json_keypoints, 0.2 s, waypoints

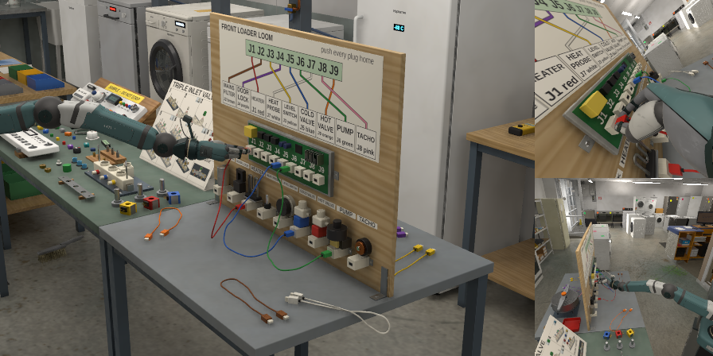R 128 -904 261, 63 -76 -15, -77 -63 -5, 1, tips 13 39 122, 15 65 126, 7 45 63. Base. Camera -2217 -1215 995, 94 9 -33, 10 -100 -1
{"arm": {"points": [52.7, -812.4, 278.4, 136.3, -897.2, 261.0, 120.4, -910.2, 260.1], "thumb": [13.4, 39.3, 121.8], "index": [15.3, 64.5, 125.8], "middle": [6.8, 45.1, 63.0]}, "base": [0.0, 0.0, 0.000]}

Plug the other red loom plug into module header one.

{"arm": {"points": [57.8, -812.3, 274.5, 141.5, -897.0, 256.8, 126.1, -909.7, 255.9], "thumb": [22.4, 79.9, 95.2], "index": [27.0, 13.0, 92.4], "middle": [6.8, 45.0, 63.1]}, "base": [0.1, 0.0, 0.000]}
